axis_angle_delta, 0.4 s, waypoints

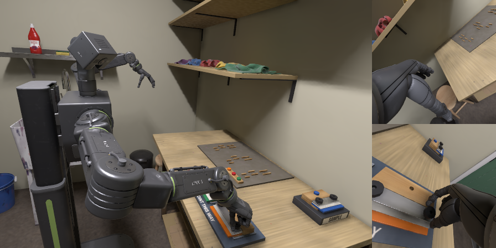R 477 -473 57, 0 -1 -100, 94 -34 0, 11, tips -2 22 105, 27 53 106, 6 37 61, -8 34 54, -18 33 49. L 378 448 372, 0 0 -100, -100 0 0, 81, tips 13 10 103, 18 -89 104, 3 -90 105, -11 -90 102, -24 -88 86. Base. Camera 95 -868 559, 39 87 -31, 92 -39 6

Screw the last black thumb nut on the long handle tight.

right position: 0.0 0.0 0.0; gripper: 0.0; thumb: 1.4 1.3 0.0; index: -0.8 -1.5 -0.4; middle: 0.0 0.0 0.0; ring: 0.0 0.0 0.0; little: 0.0 0.0 0.0
left position: 0.0 0.0 0.0; rotation: -0.71 0.70 -0.01 0.1
base: 0.0 0.0 0.0
